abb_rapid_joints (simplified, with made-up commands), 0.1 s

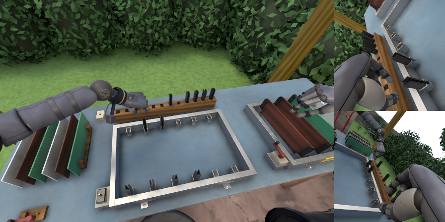R joints -3 62 33 76 124 -104 -76, 385 -501 275, 18 47 -87, 32 80 50, 10, tips 15 29 125, 15 64 126, 6 44 74, -10 40 66, -21 39 60. L joints 71 36 -84 91 87 -44 -42, 570 48 143, 27 -3 -96, -6 100 -5, 10, tips 15 -29 124, 15 -64 125, 7 -44 65, -10 -42 58, -22 -41 53. Torso joints 752. Base. Camera 126 -11 660, 64 -9 -76, -13 -99 0
T_ROB_R: MoveAbsJ [-3.1,61.8,33.5,76.1,123.6,-103.9,-75.8], v10, fine, tool0;
T_ROB_R: g_MoveTo 9.8;
T_ROB_R: Set_thumb [15.3,29.2,124.6];
T_ROB_R: Set_index [15.4,64.1,125.5];
T_ROB_R: Set_middle [6.4,43.8,74.3];
T_ROB_R: Set_ring [-9.9,40.0,65.9];
T_ROB_R: Set_little [-21.5,38.7,59.8];
T_ROB_L: MoveAbsJ [70.7,35.7,-84.0,91.1,86.6,-44.2,-42.1], v10, fine, tool0;
T_ROB_L: g_MoveTo 9.9;
T_ROB_L: Set_thumb [14.7,-28.8,123.6];
T_ROB_L: Set_index [15.5,-63.8,125.0];
T_ROB_L: Set_middle [6.8,-43.7,65.3];
T_ROB_L: Set_ring [-10.1,-41.6,58.1];
T_ROB_L: Set_little [-22.1,-40.7,52.5];
Set_torso [752.0];
Set_base [0.0,0.0,0.0];

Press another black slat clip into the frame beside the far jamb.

T_ROB_R: MoveAbsJ [-3.1,61.8,33.4,76.1,123.6,-103.9,-75.8], v10, fine, tool0;
T_ROB_R: g_MoveTo 10.0;
T_ROB_R: Set_thumb [15.2,28.5,124.7];
T_ROB_R: Set_index [14.9,64.6,125.7];
T_ROB_R: Set_middle [6.4,43.7,74.3];
T_ROB_R: Set_ring [-10.0,39.9,66.0];
T_ROB_R: Set_little [-20.8,38.7,59.0];
T_ROB_L: MoveAbsJ [71.6,32.9,-80.4,80.4,94.8,-48.9,-53.3], v500, fine, tool0;
T_ROB_L: g_MoveTo 9.6;
T_ROB_L: Set_thumb [14.9,-28.4,123.6];
T_ROB_L: Set_index [15.2,-63.8,125.1];
T_ROB_L: Set_middle [6.8,-43.2,71.0];
T_ROB_L: Set_ring [-10.1,-41.1,62.6];
T_ROB_L: Set_little [-21.1,-39.1,55.8];
